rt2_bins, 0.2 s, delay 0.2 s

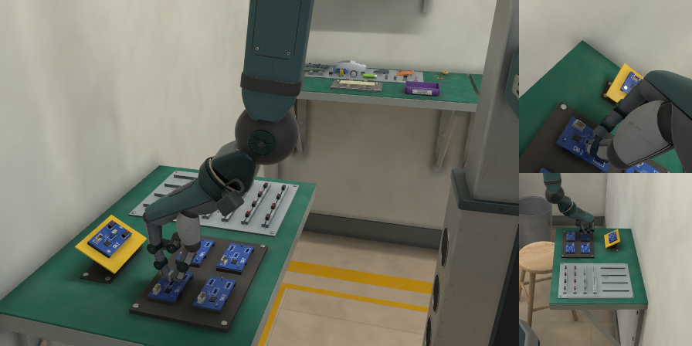R 113 -510 32, 12 -6 -99, -9 -99 4, 0, tips 15 36 124, 16 54 126, 6 44 72. Base. Camera 622 -257 427, -88 -22 -41, -25 97 0

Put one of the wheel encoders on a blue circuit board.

0 128 128 125 128 128 128 255 128 128 128 128 128 128 128 128 128 128 128 128
